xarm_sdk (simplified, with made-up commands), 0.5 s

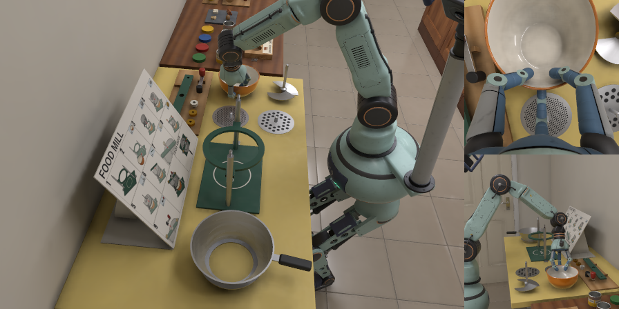R 343 -303 55, -21 -38 -90, -54 81 -22, 31, tips 0 -24 146, 20 11 146, -20 11 146. Base. Camera 682 814 882, -21 -67 -71, -97 26 4
arm.set_servo_cartesian([343.2, -302.8, 55.3, -166.5, -21.8, -151.3])
arm.set_gripper_position(183)
arm.move_thumb(0.0, -23.6, 146.4)
arm.move_index(20.1, 11.4, 146.1)
arm.move_middle(-20.1, 11.5, 146.1)
base.move(0.0, 0.0, 0.0)

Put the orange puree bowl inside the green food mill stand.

arm.set_servo_cartesian([343.2, -302.8, 55.3, -166.5, -21.8, -150.8])
arm.set_gripper_position(135)
arm.move_thumb(0.0, -18.5, 146.4)
arm.move_index(17.1, 9.4, 146.1)
arm.move_middle(-17.1, 9.5, 146.1)
base.move(-0.1, 0.0, 0.0)
